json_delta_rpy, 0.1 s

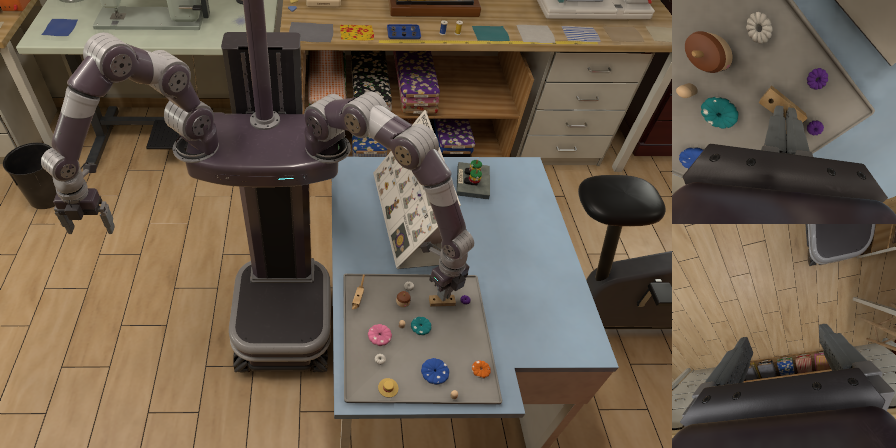R 323 -432 248, 0 0 -100, 0 100 0, 94. L 398 516 51, 0 0 -100, -53 85 0, 5. Base. Camera 1305 183 1374, -66 2 -75, 1 100 1

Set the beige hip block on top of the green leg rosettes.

{"left": {"position": {"x": -2.4, "y": 2.8, "z": 16.5}, "rotation": {"roll": 0.0, "pitch": 0.0, "yaw": 1.0}, "grip": 0.01}}
